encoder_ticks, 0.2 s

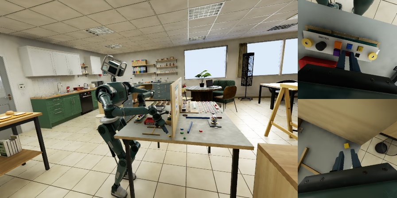R joints 65 48 -67 73 -98 62 160, 616 -290 55, 36 30 -88, 63 -78 0, 22. L joints 70 37 -89 135 -109 94 99, 277 98 55, 1 0 -100, -2 100 0, 13. Torso joints 412. Base. Camera 815 -1220 492, -32 93 -19, 95 31 -7
2786,2591,1289,2876,935,2757,3873,22,2847,2466,1040,3582,808,3114,3171,13,412,0,0,2048

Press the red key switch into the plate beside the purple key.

2787,2589,1289,2873,936,2757,3872,22,2836,2467,1030,3575,791,3106,3165,3,412,0,0,2048
